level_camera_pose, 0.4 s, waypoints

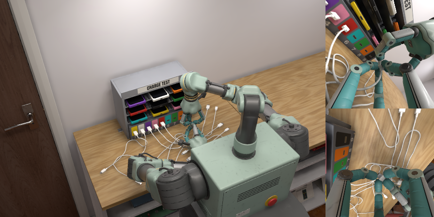R 88 1160 1221, 0 100 -1, 28 -1 -96, 15, tips 0 -14 130, 17 8 133, -13 4 132. L 94 1162 1201, -16 -10 98, 1 -99 -10, 3, tips 0 12 145, 5 -6 143, -4 -6 144. Base. Camera 1253, -2 66 75, 100 3 0
R522790555500600499528499404015t500500500i500500500m500500500 L524791550484490598501401490003t500500500i500500500m500500500 B500500500

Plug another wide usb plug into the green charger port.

R524786558500600499528499404018t500497500i502501500m498501500 L523791551482492598501400492044t500465473i466523461m535523459
